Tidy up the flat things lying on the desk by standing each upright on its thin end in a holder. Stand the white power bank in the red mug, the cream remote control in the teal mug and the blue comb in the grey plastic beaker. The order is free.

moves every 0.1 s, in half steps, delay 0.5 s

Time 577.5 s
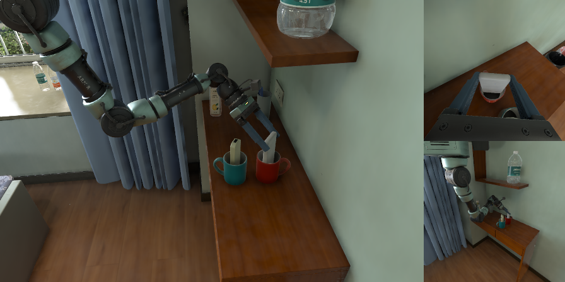C538 R539637422561567458443500418061e435604412

R497536497
R503502500501500502500
R500504497503500503500
hold
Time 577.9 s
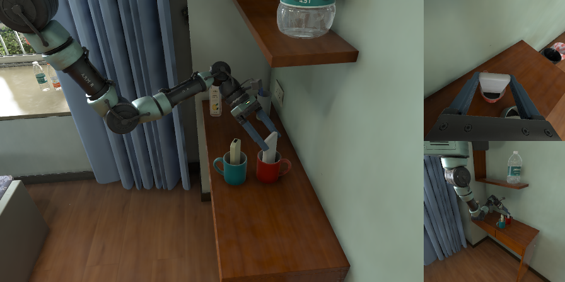C538 R539637422559566453437500422061e437603414

hold
hold
hold
R500500500500500500500
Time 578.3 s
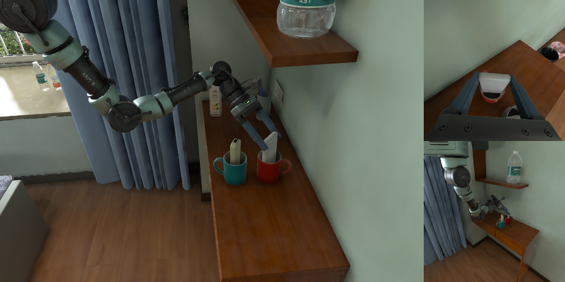C538 R539637422558565452436500423061e438603414

hold
hold
hold
R500500500500500500519
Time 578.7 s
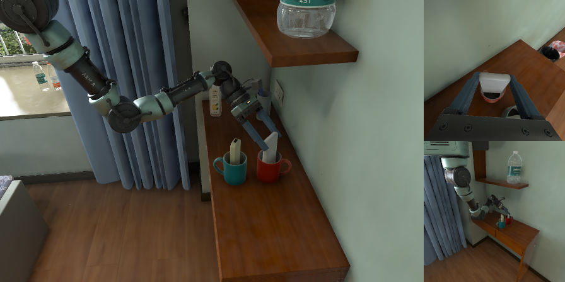C538 R539637422558566452436501423061e438603414

hold
hold
hold
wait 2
R494496502501502502500
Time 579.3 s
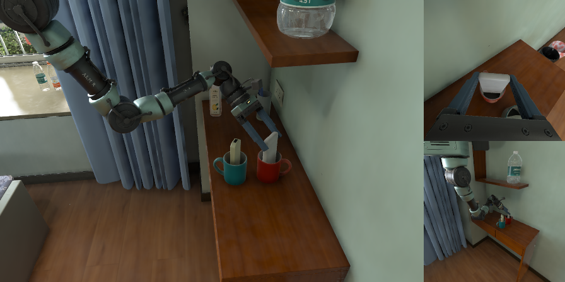C538 R539638422558566452436501423078e437603414

R487488506501502504500
R481476514
R476464521
R467454526
R463446530
R464446532
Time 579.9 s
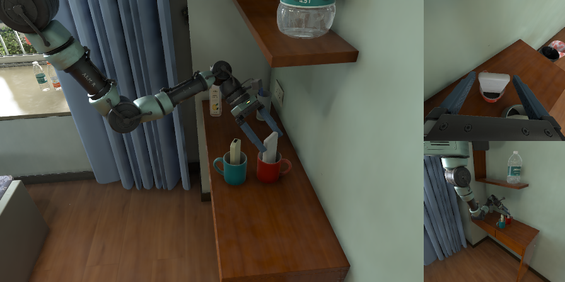C538 R538637422557567452435501424080e437603414

R468450528
R476462521
R484476512
R492488507
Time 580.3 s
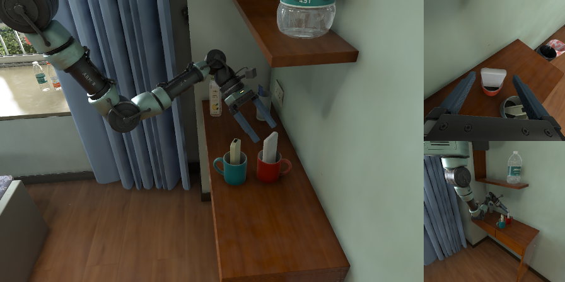C538 R532628427557567452435500424080e436603415

hold
hold
hold
hold
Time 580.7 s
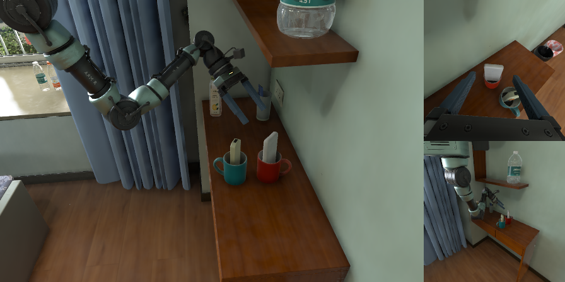C538 R525618432557567452435500424080e437603417

hold
hold
hold
hold
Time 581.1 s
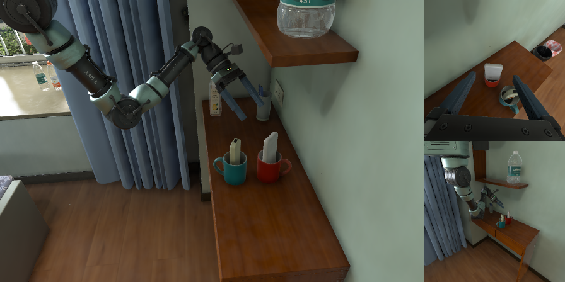C538 R525618433556567452435500424080e437603417

hold
hold
hold
hold
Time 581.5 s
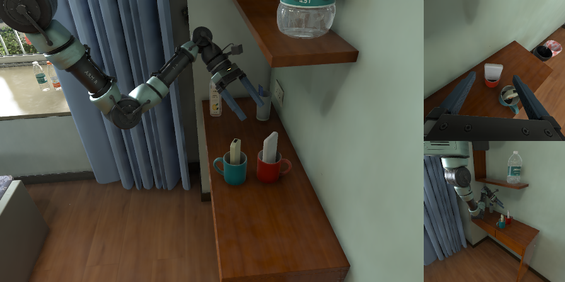C538 R525618433556567452435500424080e437603417

hold
hold
hold
hold
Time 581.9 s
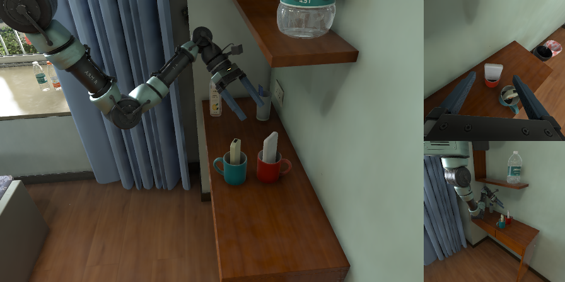C538 R525618433556567452435500424080e437603417

done
